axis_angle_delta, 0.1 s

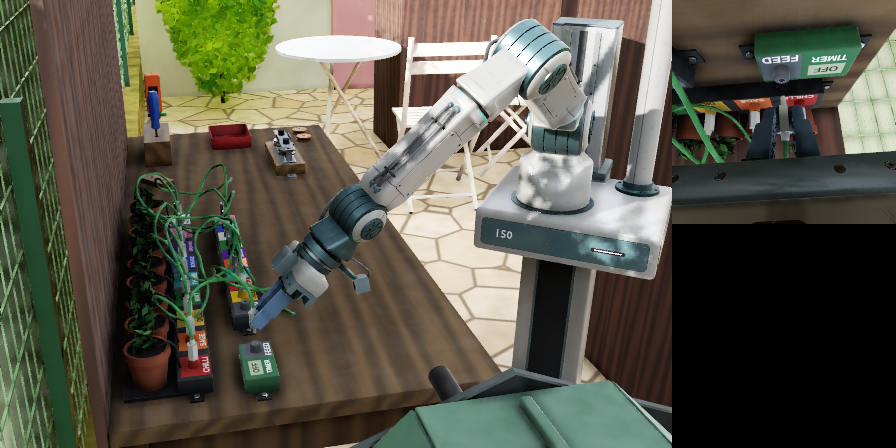R 695 -317 88, 44 -55 -71, 78 63 -1, 15. Base. Camera 1598 256 699, -83 -40 -39, -44 90 0

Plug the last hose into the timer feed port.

position: -0.1 0.0 -0.7; rotation: 0.61 -0.61 0.51 0.4; gripper: 0.0
base: 0.0 0.0 0.0
